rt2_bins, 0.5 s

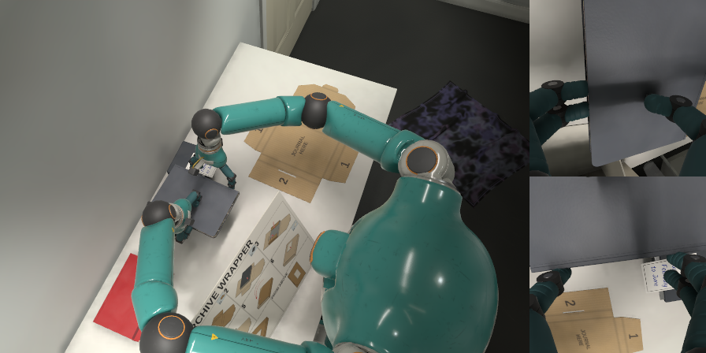R 541 -101 157, -1 12 -99, 100 -8 -2, 99, tips 0 -59 146, 12 58 147, -12 58 146. L 542 27 148, 5 -38 -93, 1 -93 38, 49, tips 0 34 131, 12 -32 131, -12 -33 131. Base. Camera 160 300 1239, 21 -39 -90, -90 -44 -2

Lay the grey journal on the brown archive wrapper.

0 128 128 128 128 128 128 58 128 128 128 128 128 128 128 128 128 128 128 129 128 128 128 185 128 128 128 128 127 129 128 128 128 123 117 130
